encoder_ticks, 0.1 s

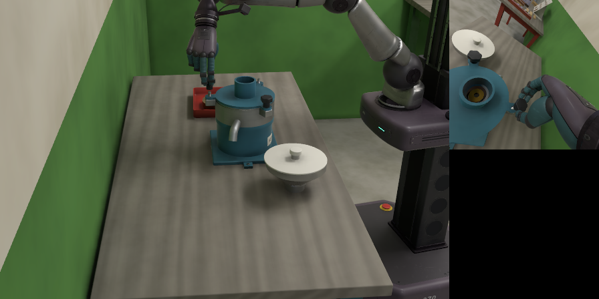R joints -6 45 -30 48 57 88 -85, 671 39 215, 0 0 -100, 37 93 0, 24, tips 14 26 124, 23 65 125, 6 65 125, -10 43 55, -22 42 50. Torso joints 490. Base. Camera 996 1455 784, -22 -85 -48, -97 25 0
1980,2556,1702,2593,2702,3045,1086,24,14,26,124,23,65,125,6,65,125,-10,43,55,-22,42,50,490,0,0,2048

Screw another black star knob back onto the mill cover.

1978,2556,1703,2599,2702,3041,1082,9,16,46,118,22,55,122,6,55,121,-11,43,55,-22,41,51,490,0,0,2048
